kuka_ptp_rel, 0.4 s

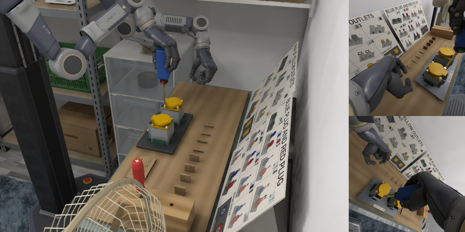R joints -36 33 -26 83 -24 -101 47, 439 85 259, 0 -21 -98, 100 1 0, 38, tips 14 20 124, 20 71 125, 4 74 125, -13 75 121, -28 67 109. L joints 30 31 -18 54 56 -80 -45, 522 207 143, -27 -42 -87, -84 54 0, 6, tips 18 -32 107, 18 -62 108, 6 -44 74, -10 -40 66, -22 -39 59. Torso joints 768. Base. Camera 817 -887 743, -28 78 -55, 95 33 -1

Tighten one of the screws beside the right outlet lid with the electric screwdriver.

R: PTP_REL {A1 0.09, A2 -0.74, A3 -0.08, A4 -0.81, A5 -0.14, A6 1.35, A7 0.65}
R: GRIP(23.1)
R: SET_thumb({thumb_x 0.0, thumb_y -0.8, thumb_z 1.0})
L: PTP_REL {A1 -0.04, A2 0.06, A3 0.00, A4 -0.11, A5 0.01, A6 0.04, A7 0.00}
